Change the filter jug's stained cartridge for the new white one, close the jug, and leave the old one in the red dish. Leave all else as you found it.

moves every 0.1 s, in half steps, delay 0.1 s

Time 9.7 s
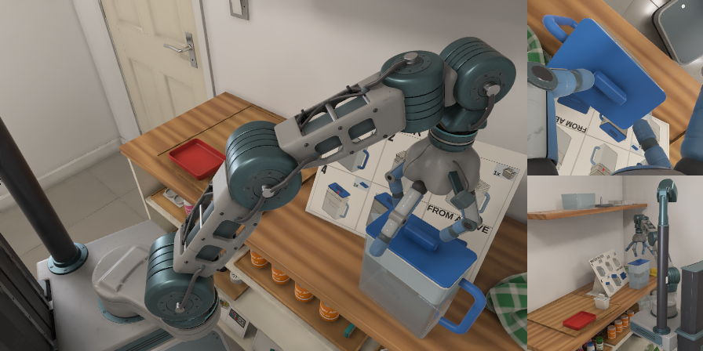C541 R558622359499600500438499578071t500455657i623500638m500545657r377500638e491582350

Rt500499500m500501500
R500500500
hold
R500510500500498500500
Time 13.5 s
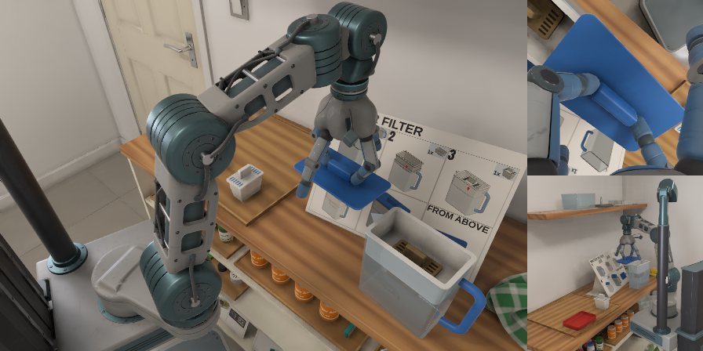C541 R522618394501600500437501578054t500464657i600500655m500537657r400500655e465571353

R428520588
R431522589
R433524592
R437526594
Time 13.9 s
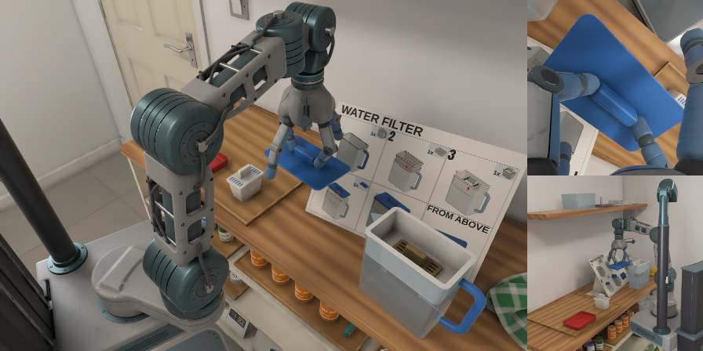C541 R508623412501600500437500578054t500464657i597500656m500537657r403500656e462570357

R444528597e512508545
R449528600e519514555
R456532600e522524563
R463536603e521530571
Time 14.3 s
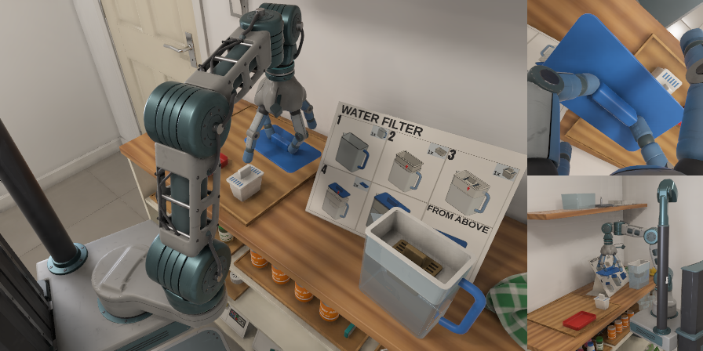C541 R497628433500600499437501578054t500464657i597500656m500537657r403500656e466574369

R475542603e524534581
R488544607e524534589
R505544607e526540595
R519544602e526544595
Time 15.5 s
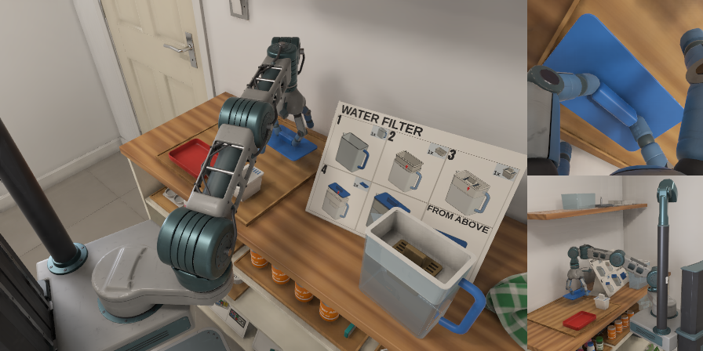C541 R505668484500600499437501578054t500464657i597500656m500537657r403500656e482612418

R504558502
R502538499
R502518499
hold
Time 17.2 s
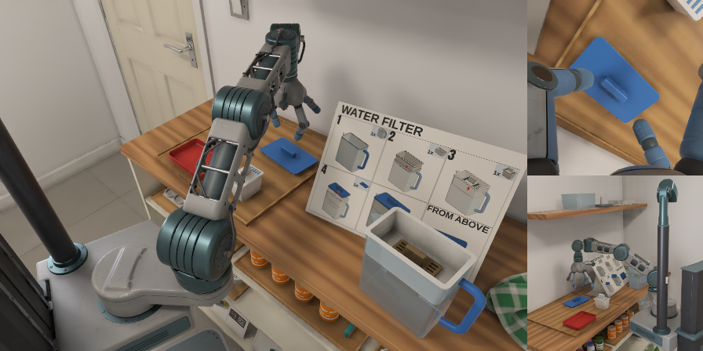C541 R503648473501600501437500578070t500456657i621500640m500544658r379500640e478593406

R484446406
R484454401
R483460397
R482466395
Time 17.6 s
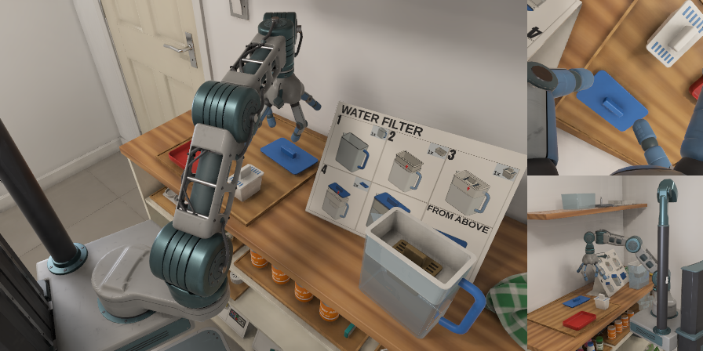C541 R500637453501600501437500578070t500456657i624500638m500544658r376500638e473583387

R489472392
R499478392
R519482396
R536484398
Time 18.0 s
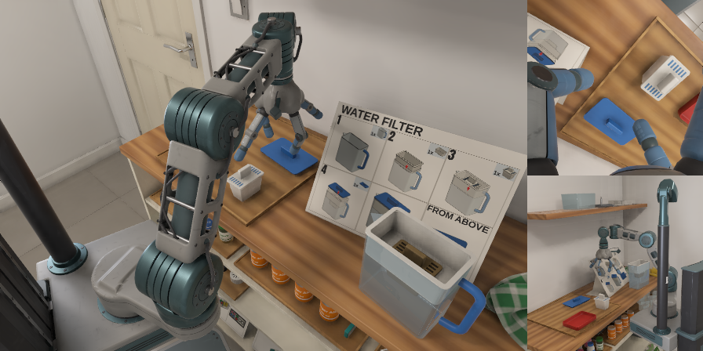C541 R500632431501600501437500578070t500456657i624500638m500544658r376500638e468577368

R552486404
R560488408
R566488414
R571488417
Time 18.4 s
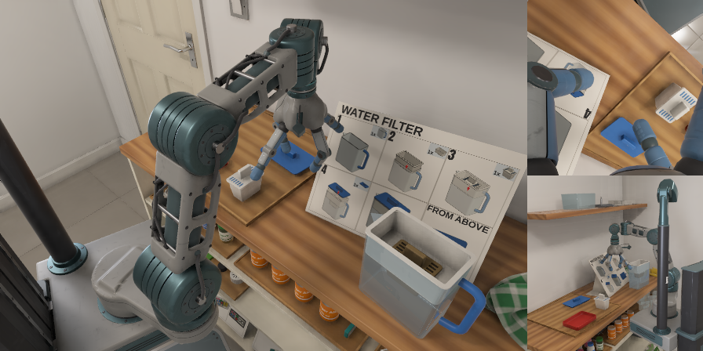C541 R512629411500600501437500578070t500456657i624500638m500544658r376500638e467573357

R572486419
R574486418e503492500
R575484419e502492513
R575482419e510498517
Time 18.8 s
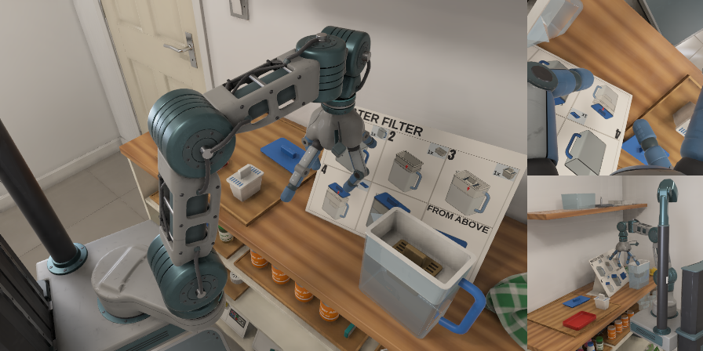C541 R527628393500600501437499578070t500456657i624500638m500544658r376500638e467571356

R575480419e526504513
R575478419e546510502
R577486418
R577494415
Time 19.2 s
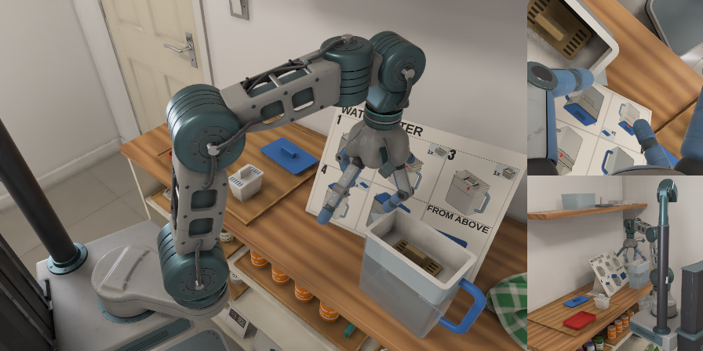C541 R543625377500600500437500578070t500456657i624500638m500544658r376500638e474572358

R576502417
R570508426
R553516443
R533520464
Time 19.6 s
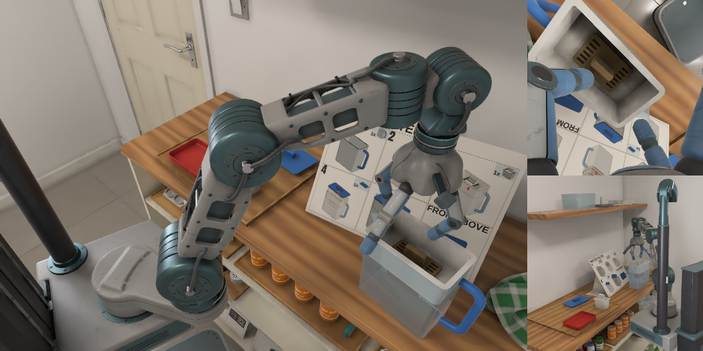C541 R556627361499600500437499578070t500456657i624500638m500544658r376500638e486577354

R516514484
R507506495
hold
hold
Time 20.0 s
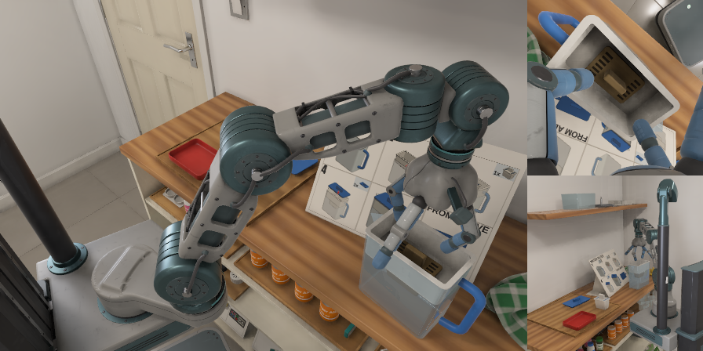C541 R558629359500600500437500578070t500456657i624500638m500544658r376500638e488578353

R500520500t500504500m500495500
R500544500
R499560498t500504500m500495500
R500564500t500504500m500495500
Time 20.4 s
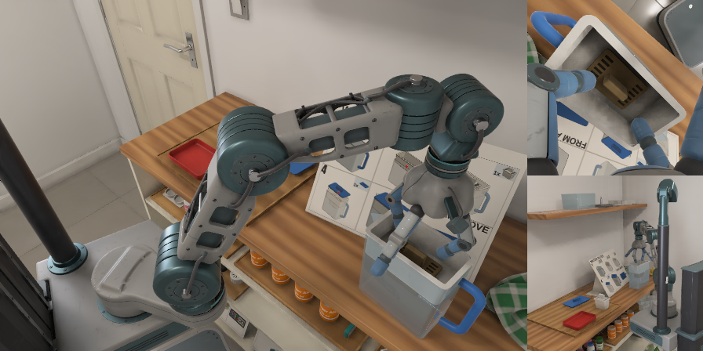C541 R559637359500600500437500578062t500459657i624500638m500540658r376500638e487578352

R498554501t500501500m500498499
R498536501t500506498i497500502m500490497r503500503
R500516500t500502500i500500501m500496499r500500501
Rt500507498i497500503m500489497r504500504
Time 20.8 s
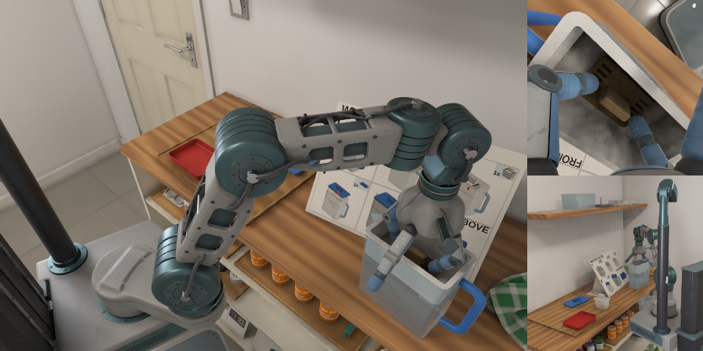C541 R558645359500600500437500578050t500464656i622500639m500533656r377500639e486578352

R500502500t500498501i502500499m500503501r499500499
Rt500498501m500505502r498500498
Rt500501501m500505502
R500498500t500503501
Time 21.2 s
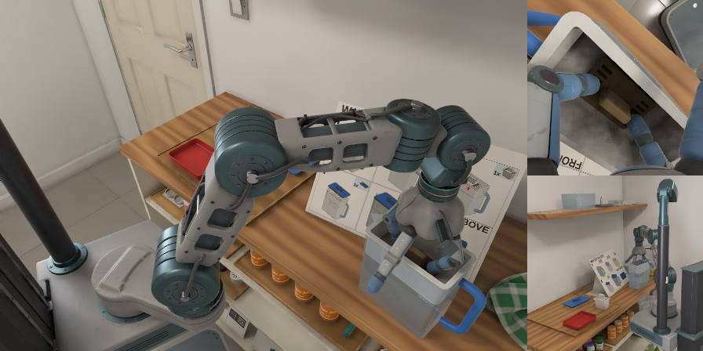C541 R558645359500600500437500578052t500464657i624500638m500535657r376500639e486578352

Rt500504500m500501500
Rt500504500
Rt500505500
Rt500504500
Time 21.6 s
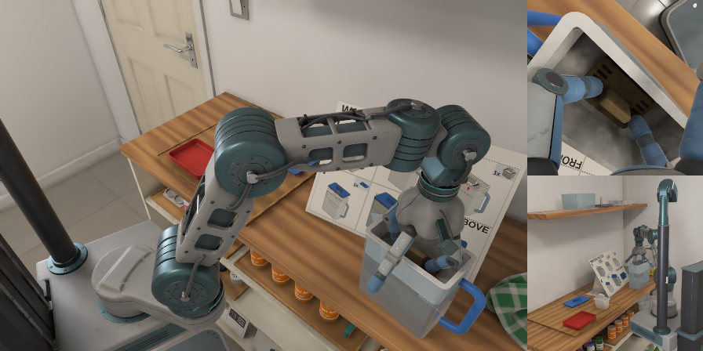C541 R558645359500600500437500578047t500470657i624500638m500536657r376500638e486578352

Rt500504500
Rt500505500
Rt500505500
Rt500502499m500495499r501500500
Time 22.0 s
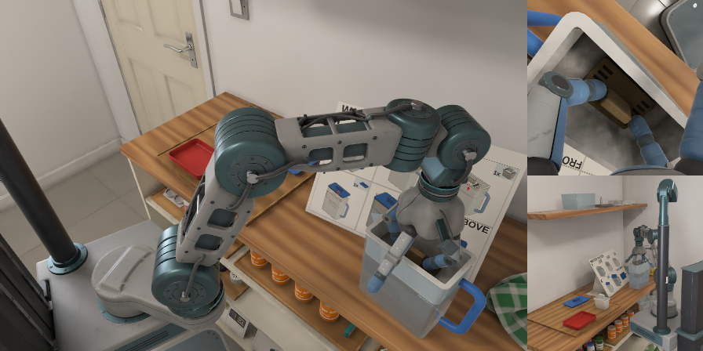C541 R558645359500600500437500578043t500474658i624500638m500536657r376500638e486578352

Rt500506496i497500503m500487496r503500503
Rt500512493i493500506m500480492r507500506
Rt500512494i493500506m500481492
Rt500513495i493500505m500482493r507500505
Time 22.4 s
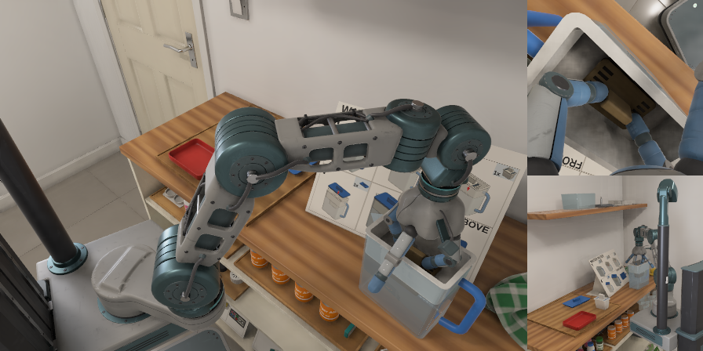C541 R558645359500600500437500578035t500476656i619500643m500530655r381500643e486578352

R498496501i493500505r507500505
R500482500i493500505r507500505
R500464500i493500505r507500505
R500438500i493500505m500481492r507500505
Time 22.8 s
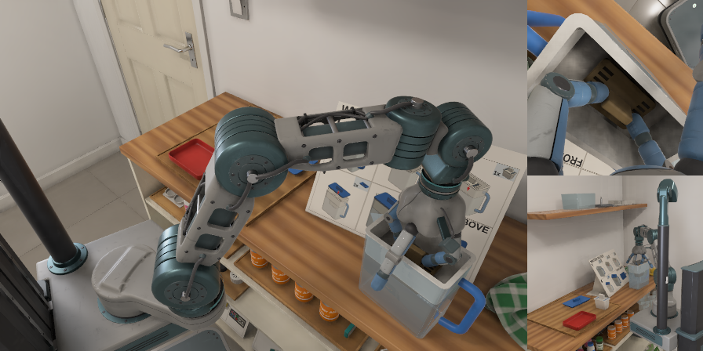C541 R558642359500600500437500578034t500477656i611500649m500530656r389500649e486578352

R498414501t500511495i493500504r507500504
R496398505i494500504r507500504
R488392514
R471400528500504500500i496500502r506500503
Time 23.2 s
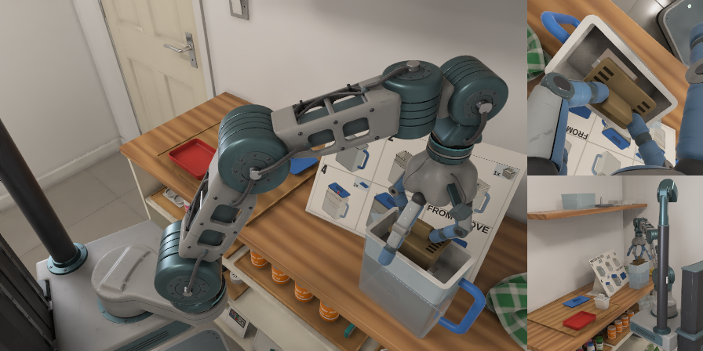C541 R557621360501600500437500578034t500477656i603500653m500530656r397500653e488578355

R454414545498508501500i500500499
R436442562498514501500
R426470575501520502500i498500501r503500501
R418490581501524502500i495500503
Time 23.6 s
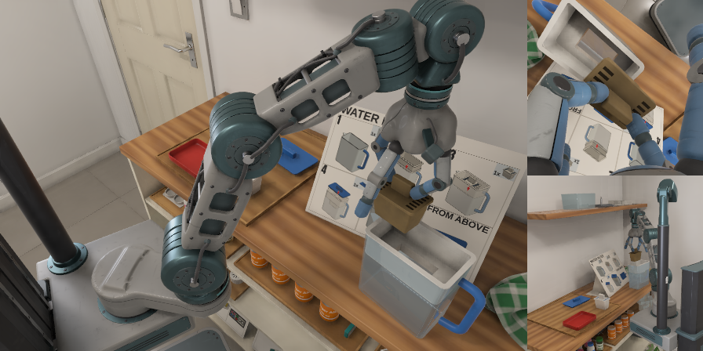C541 R545609372501600500445501584034t500477656i602500653m500530656r402500655e480574360

R416498582501528502500
R419506582500530500500
R419508582501530502500
R419510582501530502500
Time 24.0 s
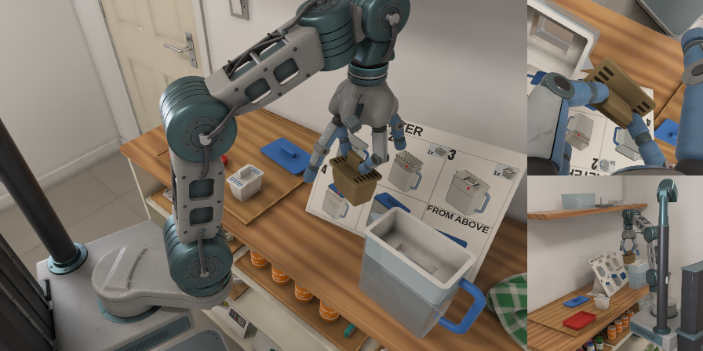C541 R528609389501600500464501593034t500477656i598500656m500530656r403500656e465570364

R419512582501530502500
R419516582500530503500
R420518581500530503500
R422520583501530502500
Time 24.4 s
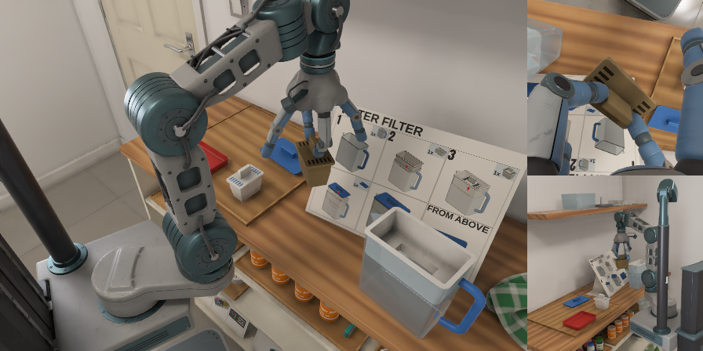C541 R511613406501600499486501599034t500477656i598500656m500530656r403500656e455570367

R420522581501530502500
R420524581501530502500
R423526582501530502500
R423528582501530502500
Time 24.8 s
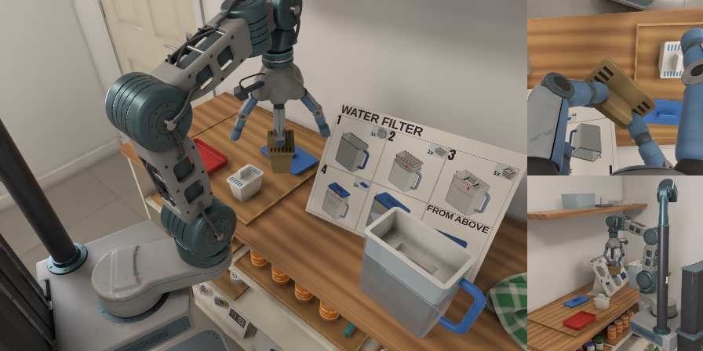C541 R494618423501600499508501600034t500477656i598500656m500530656r403500656e449570370

R423530582501530502500
R422532580501530502500
R422534580501530502500e482500537
R423536582500530500500e475500547
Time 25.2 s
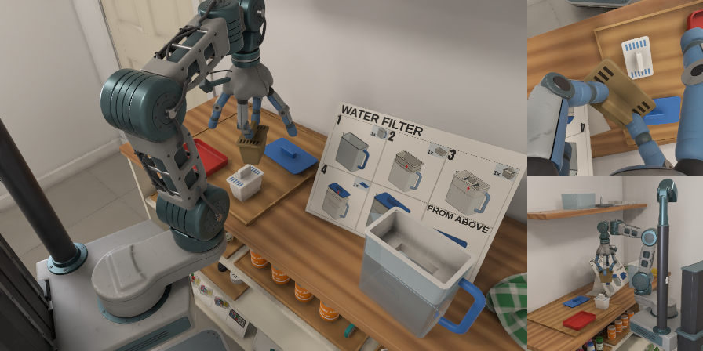C541 R478624440500600499530501595034t500477656i598500656m500530656r403500656e445571377

R423536582502530499500e469500554
R424536579502530499500
R426538575500530500500
R427540577500530500500i501500499m500480491
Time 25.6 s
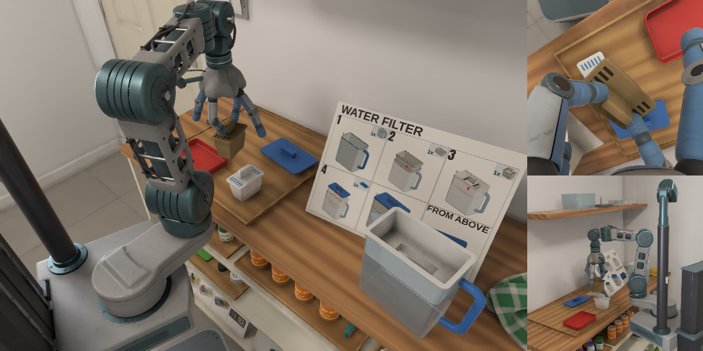C541 R462633457500600499551501586034t500477656i598500656m500530656r403500656e440570388

R428542578503528500500
R427544577503526500500
R427546574501524502500i499500500
R432550573501518502500
